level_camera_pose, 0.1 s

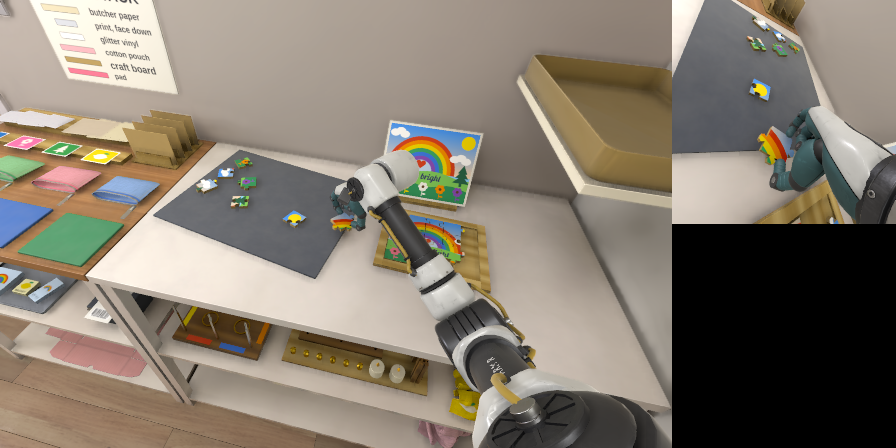R 54 535 589, 1 100 0, -60 0 80, 24, tips 16 19 107, 17 72 108, 6 45 63, -10 43 56, -22 42 51. Base. Head -35 38. Camera 579, 4 68 73, 100 -5 0
R513634397501600500440500580024t500500500i500500500m500500500r500500500l500500500 B500500500 E500500

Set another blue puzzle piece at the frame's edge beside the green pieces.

R528634400500600499420500560009t501513496i502488496
